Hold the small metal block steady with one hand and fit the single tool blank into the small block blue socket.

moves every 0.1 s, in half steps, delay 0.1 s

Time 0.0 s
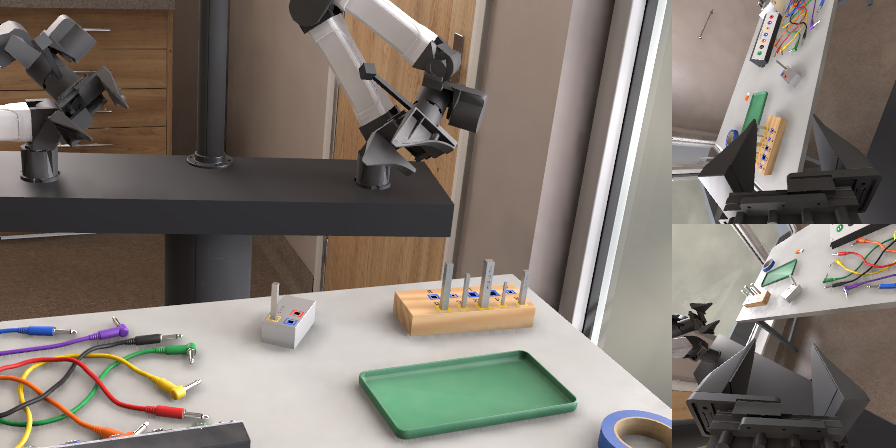C522 R421606614575542449435559452075 L529616618468548419447562558075

hold
R503496497506504500500 L501502498502506491500
R512488491514508498500 L502504493503514481500
R525484479526514497500 L503510489507526471500
R541482466538520494500 L503516481509536464500
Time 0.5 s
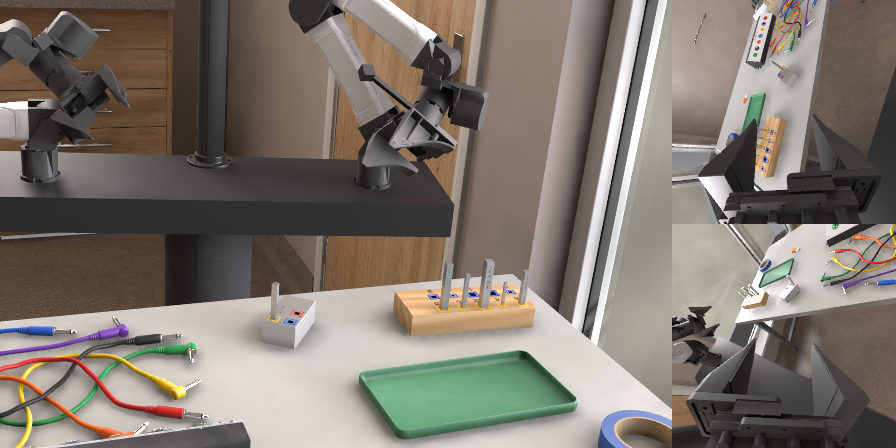C522 R422605612573544448433561458075 L528616618466551421455564562075

R559488451547524489500 L500522471509542458500
R577498432554532485500 L497526457507550450500
R588508412557538482500 L494528446504552445500
R595520400557540482500 L491526436499554444500
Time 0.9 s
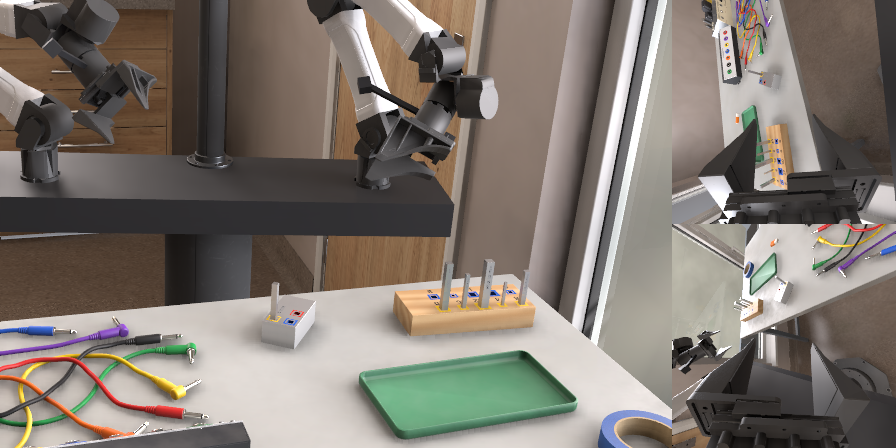C522 R434605601566557452432573493075 L527621611460566436496569573075

R595530391557542480500 L487526431495552443500
R594540388557544480500 L483526424491552444500
R593550386559546480500 L476526419487554443500
R589558387559548480460 L471526417485554444500
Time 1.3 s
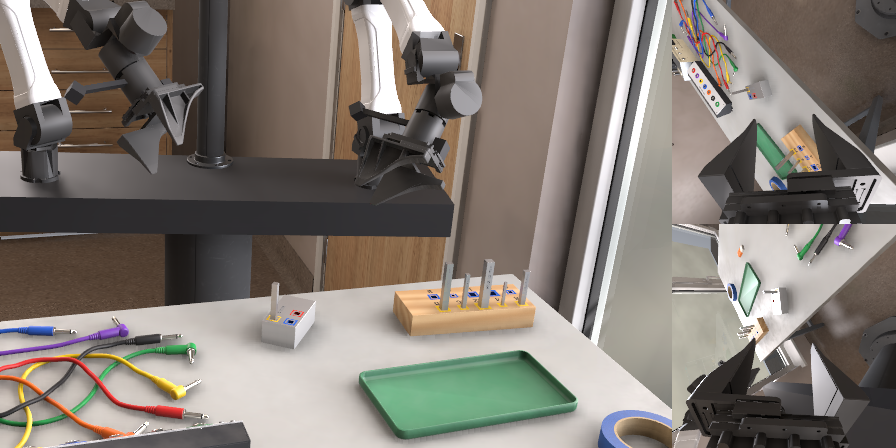C522 R452611580562566458446575539075 L523627598466578447545563563075

R583564393561548479460 L463526417481552445500
R575568401561548479461 L459528416480550448500
R567564411558546478500 L455528419476546450500
R563562419558546478500 L453530419473546453500
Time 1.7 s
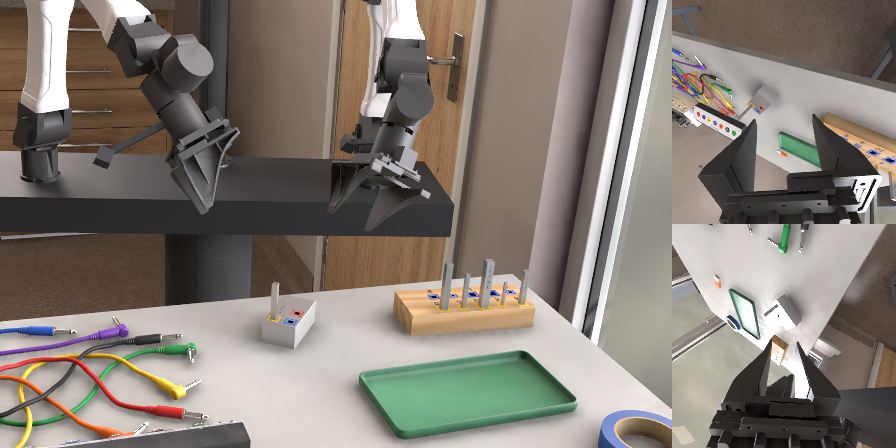C522 R469622560561572467475557578031 L515633582476582448581546535075

R553558428558546476500 L458534430471544456500
R546554442556544477500 L466540445472542458500
R542550457550538476500 L473538453471540460500
R545544467542532478500 L476538457470538465500
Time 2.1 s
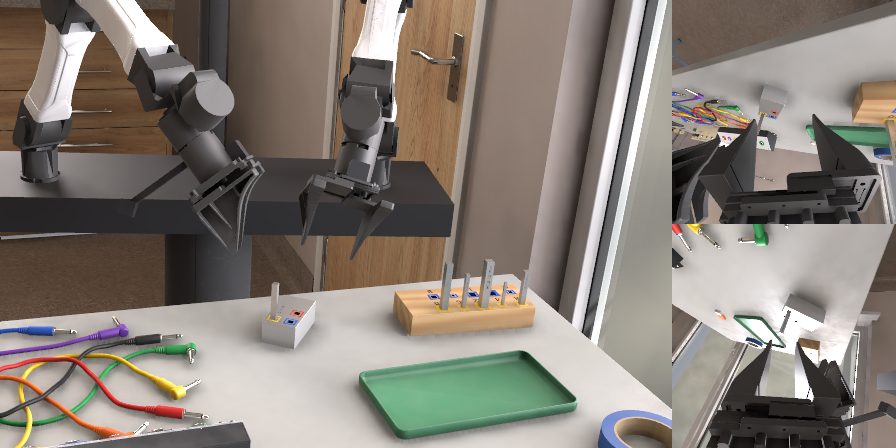C522 R480630546566571473510527596031 L508639570483577438597523502075

R542536478532524481500 L483540467473532470500
R540528487523518485500 L487540476477526475500
R532522495514512490500 L490534486482520480500
R525516493505506497500 L493526489486514485500
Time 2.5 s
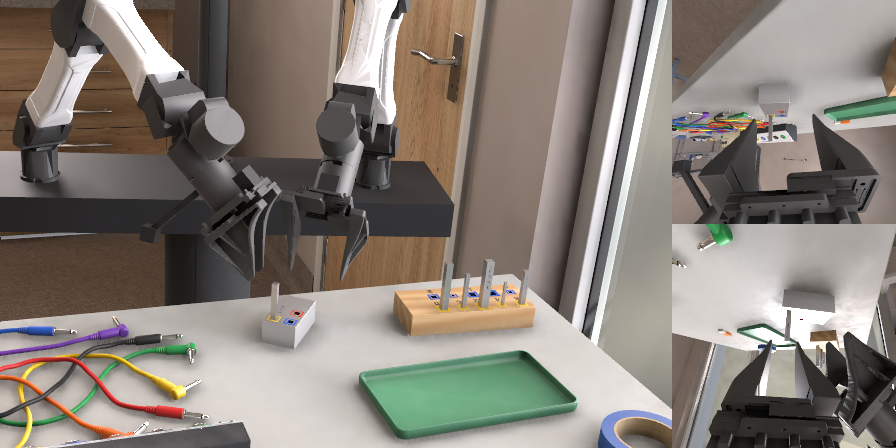C522 R487636543569568476527506596031 L504645563482567428598503479075

R520510497 L496518493491508490500
hold
hold
hold
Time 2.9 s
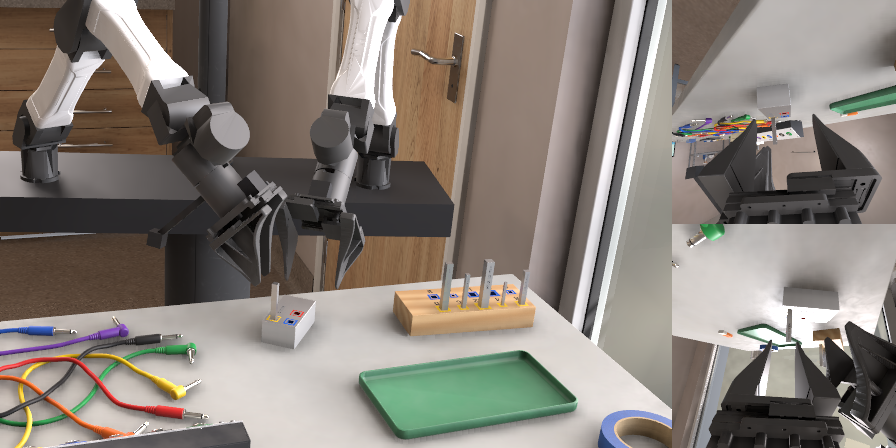C522 R489637542570568476528505596031 L503647561481563425597498474075

R513522503 L486516487496502501500
R518534505 L470524473493502506500
R529534500497500497500 L470536467495500505500
R533526493 L476536465
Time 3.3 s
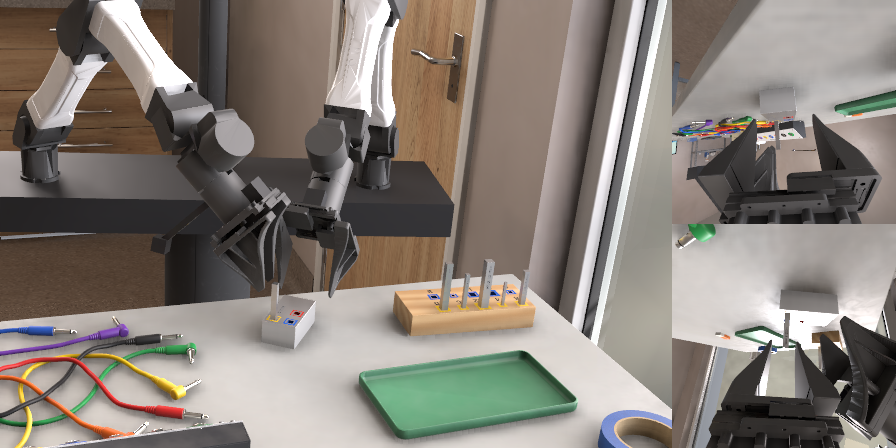C522 R491640543570568476528505596031 L500650559479562424596499473075

R531528492497502497500 L482528465
R527530491499502498496 L488518472494500502490
R521526494 L493508481
R519516493
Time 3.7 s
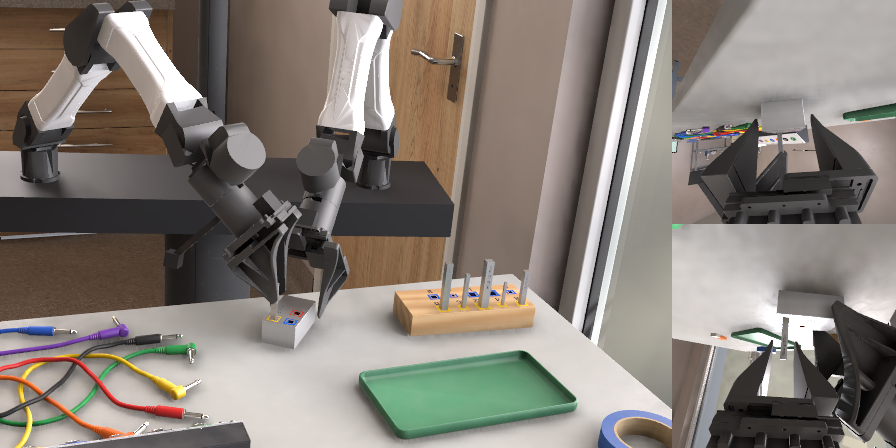C522 R496644542571566476528505596027 L497656555478560423596500473065

R513510494
R511504495498502499472 L496500493498498501460
L496500493498498501460
R507506496 L496500493498500501490
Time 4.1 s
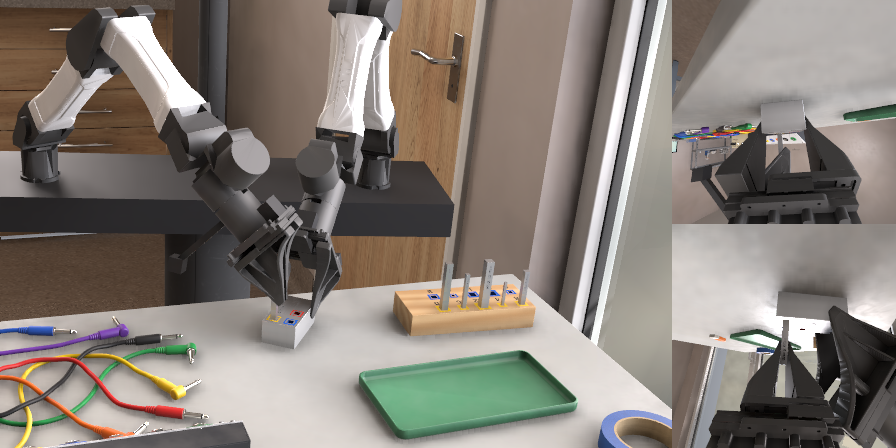C522 R497645542571566475528506596007 L497656555479560423596500473049

L496500493498500501490
L496500493498500501490
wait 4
R507478496497500497500 L502518508506500498500
R507454496497496495500 L506536523514500496500
R508442498 L507546535519500495500
R511434501 L512556544525500491500
R508426500 L514558546
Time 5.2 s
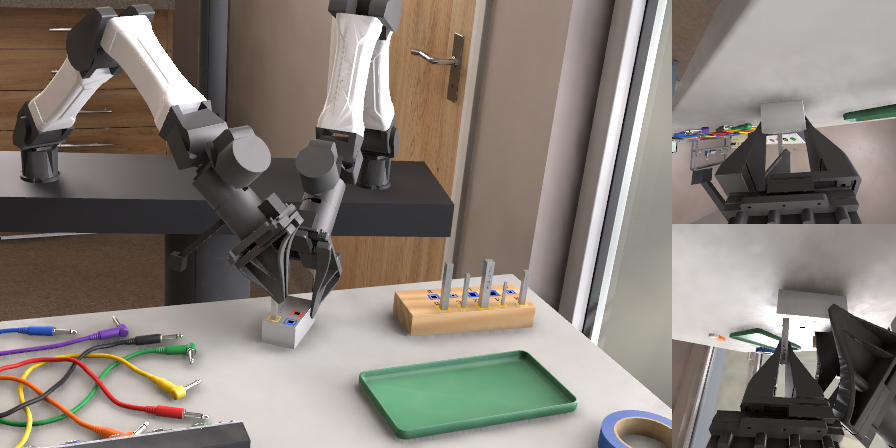C522 R497643541571566476527506596007 L497656555478561424596500473050

R508426498
R510452499496500501500
R514482496498500507500
R525494493494500510500
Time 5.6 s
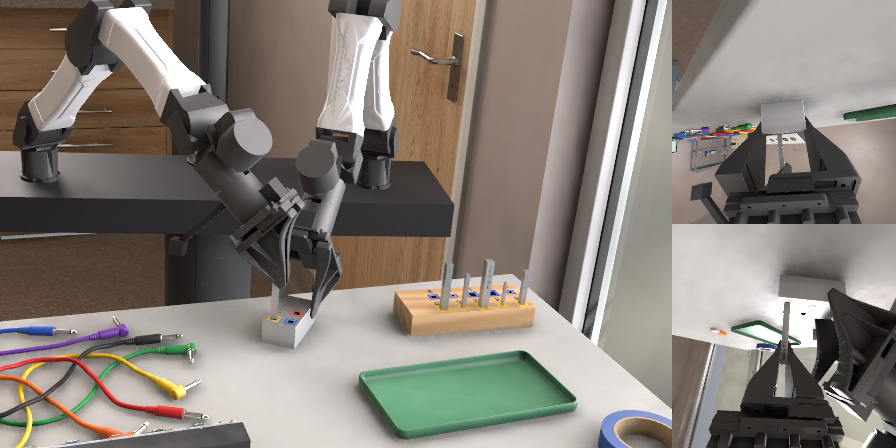C522 R497638542570567476527506596007 L497656555479561424596500473050

R533506491491500513500
R526522495493500514500
R515530500
R504528501500498508500
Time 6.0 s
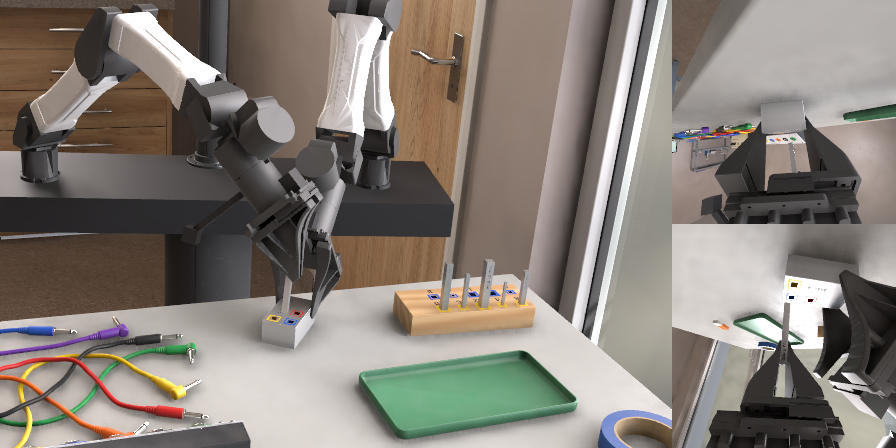C522 R502635540566569472527512595007 L497656555479561424596500473050

hold
hold
R504502499499500502500
hold
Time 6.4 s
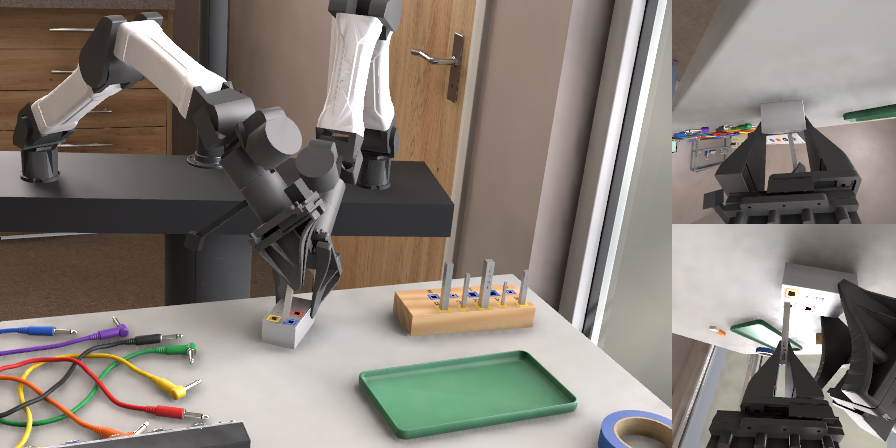C522 R502638540565571473526512596007 L497656555479561424596500473050

hold
R504514499499502502500
R504522501500504500500
R506524500
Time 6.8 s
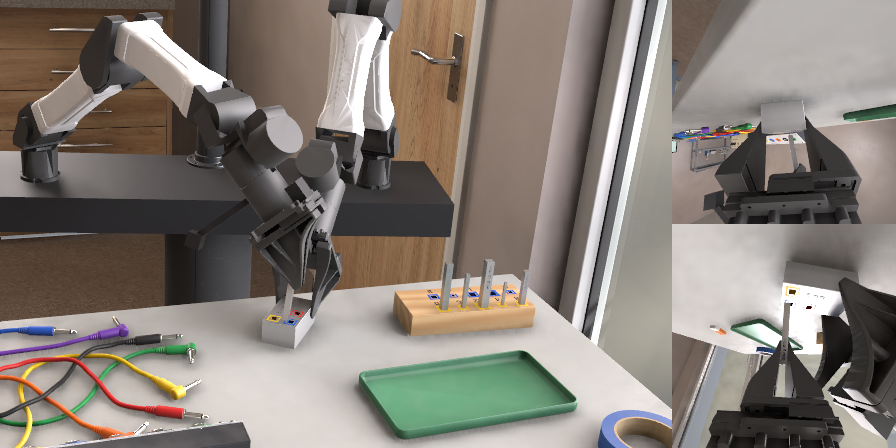C522 R502638540564572473527513596007 L497656555479561424596500473050

R505526503
R506528513505500505500
R509532527510498506500
R510538537514496507500
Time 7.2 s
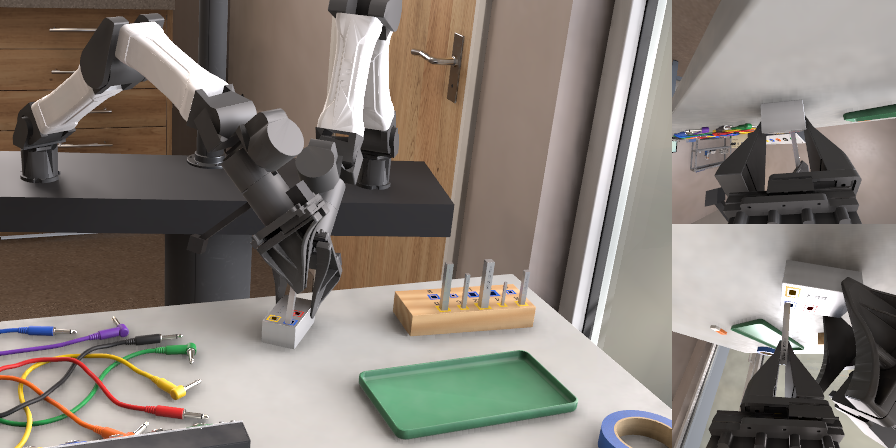C522 R504639540565571472527512595007 L497656555479561424596500473050

R510542543516494506500
R514538536511494503500
R517530526506496500500
R517530524
hold
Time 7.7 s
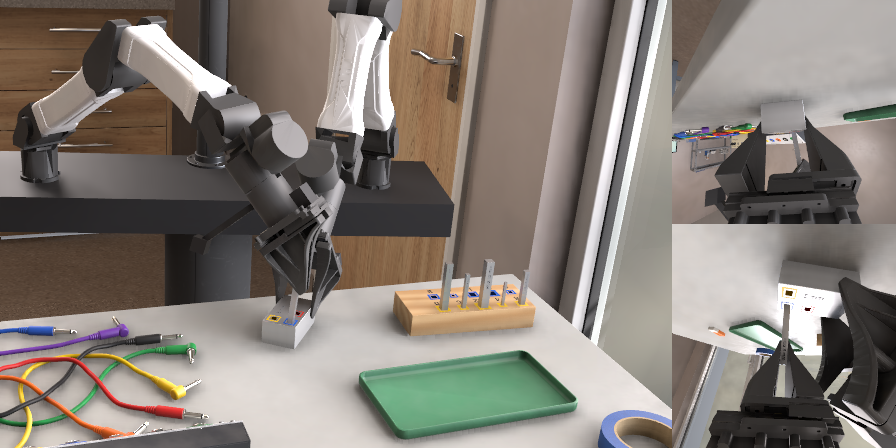C522 R504640541565571472527512595007 L497656555479561424596500473050

hold
R508518523511496493500
R499510521515496488500
R490516517515496488500
R485526514514498492500
R475552513515502500500
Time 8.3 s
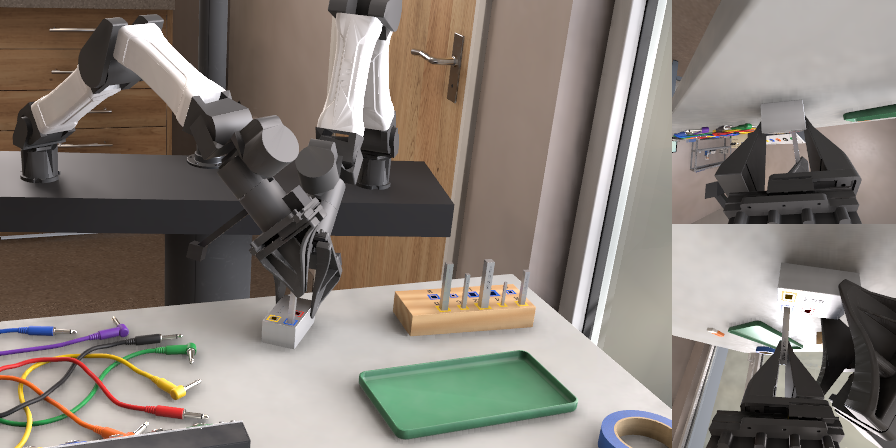C522 R504641540569568475527508596007 L497656555479561424596500473050

R465576516519504509500
R461584523521504515500
R456592529522504519500
R456594529
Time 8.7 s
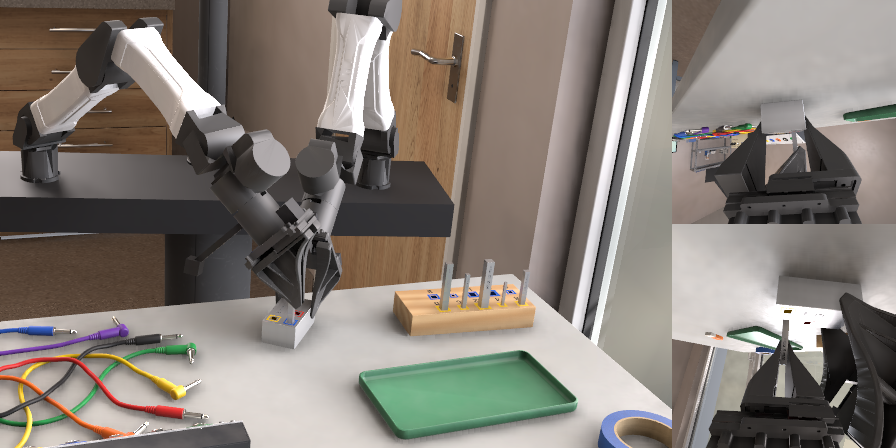C522 R502645539570567475528506596007 L497656555479561424596500473050

hold
R456594530
hold
R458588528520504520500
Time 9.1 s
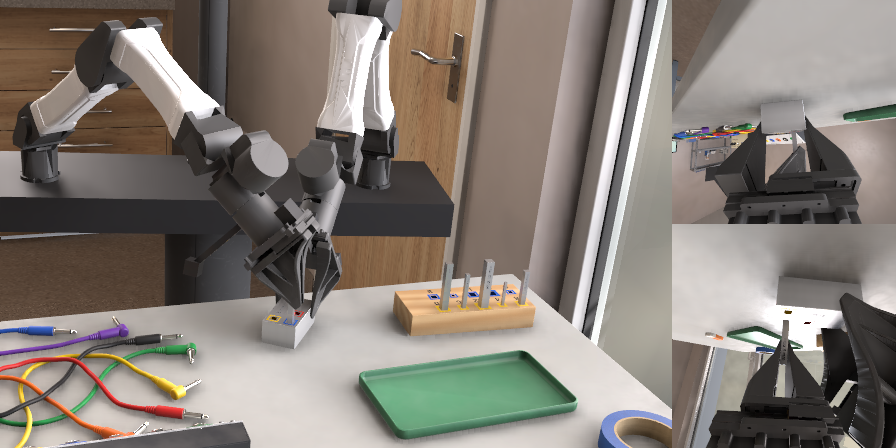C522 R502645539571566476528505596007 L497656555479561424596500473050

R471558516514504513500 L514554544
R485526504505502505519 L510550539521500494500
R489500499501502502500 L505534528514500496500
R491476496497502497500 L502520514508500498525
R483466498497500497500 L503516510506500498500
R479452498 L503512512
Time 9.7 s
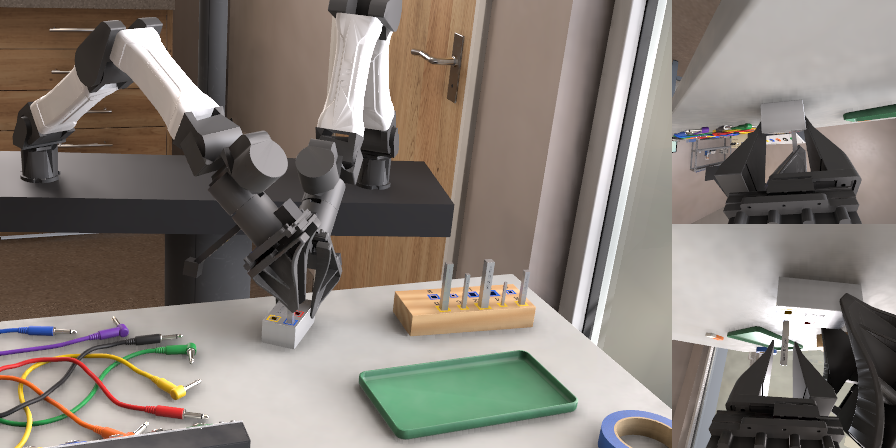C522 R502645539571566475529505596026 L497656555478560423596500473054

R466430497495498495500 L503486512502500499500
R450416499 L504454514498500501500
R437410498497498497500 L509422525493500504500
R431414498500498500540 L514408538491500505500
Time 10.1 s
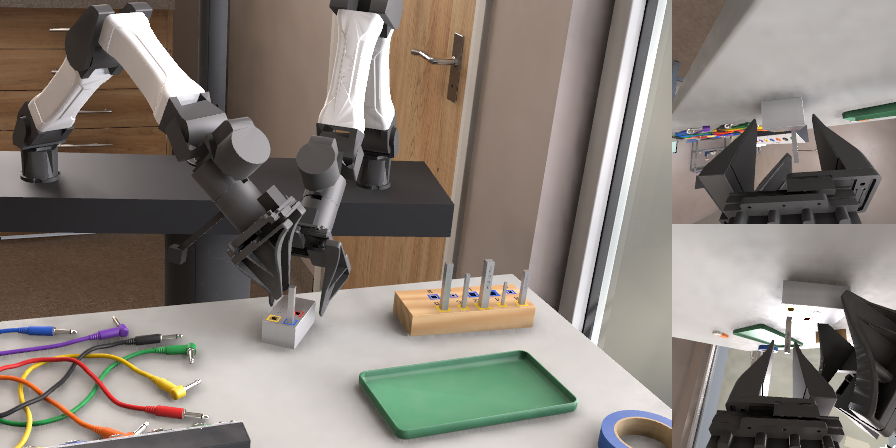C522 R495638539571566475529506596026 L498653556479561423596500473075

R432426502501498502540 L518408551489500505500
R439436504501498502540 L521418554489500505500
R454442504500498500522 L520444552491500505500
R469446500499498498500 L515468541492502502500
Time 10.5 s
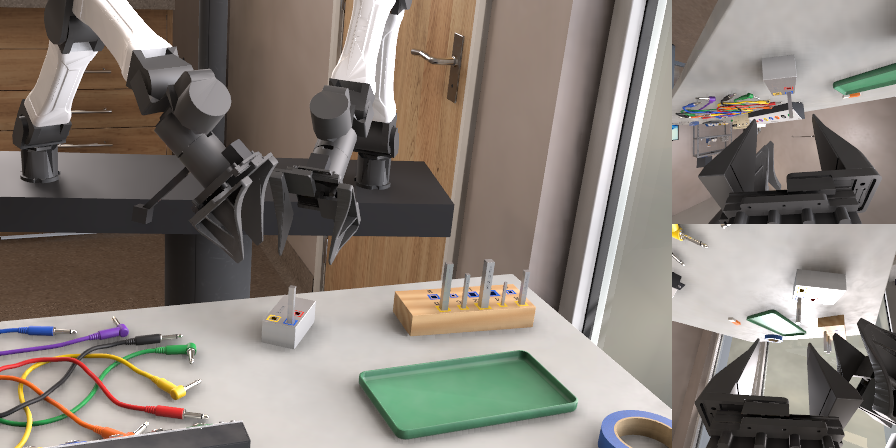C522 R483624538571565474529507596070 L501634563477552418596500474075

R482460501 L508490529
R492468500
R498470499
hold
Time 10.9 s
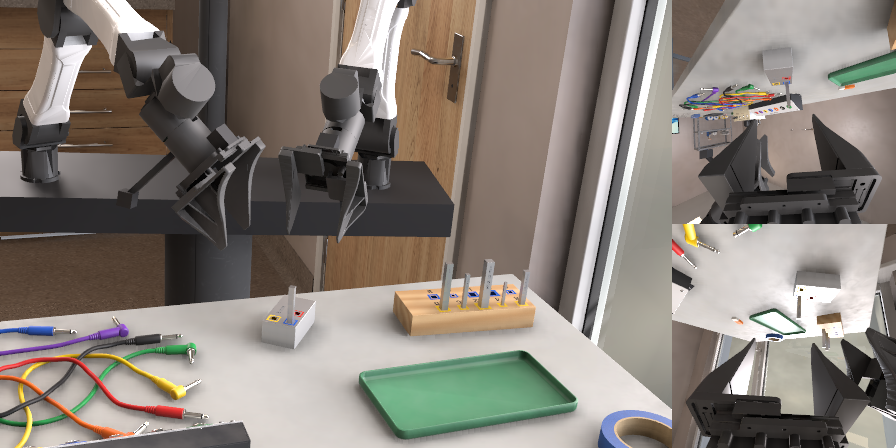C522 R479620538571566475528506596075 L503630568477549416596500474075

hold
hold
hold
hold
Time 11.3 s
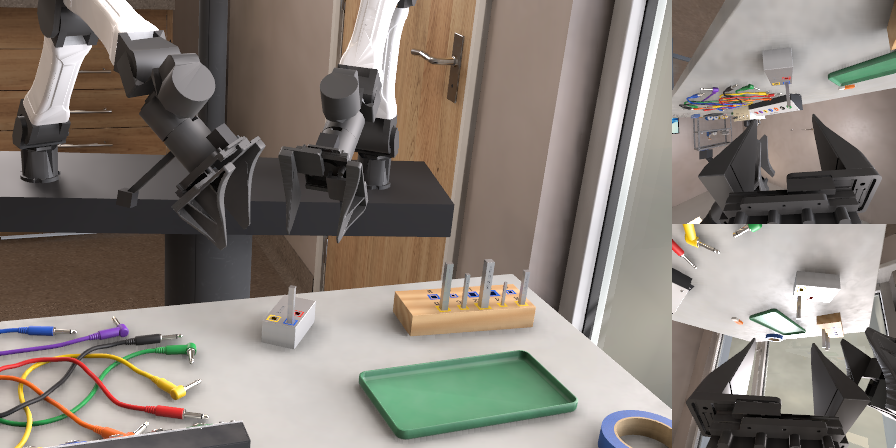C522 R479620538571566475528506596075 L503630568477549416596500474075

hold
hold
hold
hold
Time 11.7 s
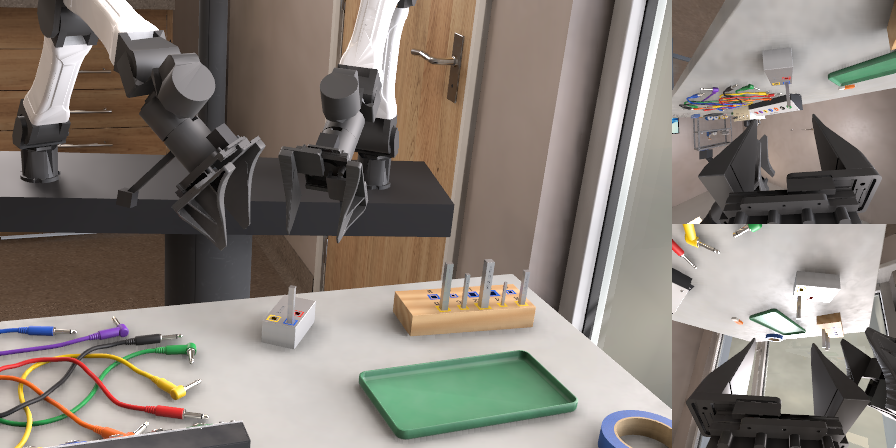C522 R479620538571566475528506596075 L503630568477549416596500474075

done
